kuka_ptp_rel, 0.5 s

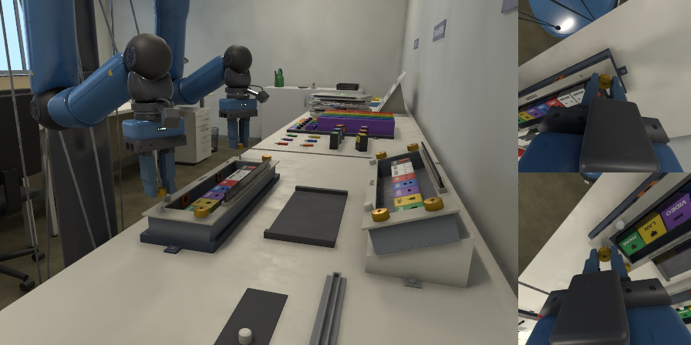R joints 13 -12 128 0 -114 -168, 342 -278 898, 4 -1 -100, 44 90 1, 24. L joints -18 -17 132 0 -114 168, 307 140 898, 2 -1 -100, 51 86 0, 24. Torso joints 713. Base. Camera 751 -838 1118, -35 90 -27, 93 37 2

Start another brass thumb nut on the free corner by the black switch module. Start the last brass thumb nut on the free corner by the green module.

R: PTP_REL {A1 0.26, A2 1.65, A3 -3.99, A4 0.05, A5 0.19, A6 -0.24}
R: GRIP(19.6)
L: PTP_REL {A1 0.01, A2 0.89, A3 -3.23, A4 0.07, A5 1.39, A6 0.06}
L: GRIP(19.5)
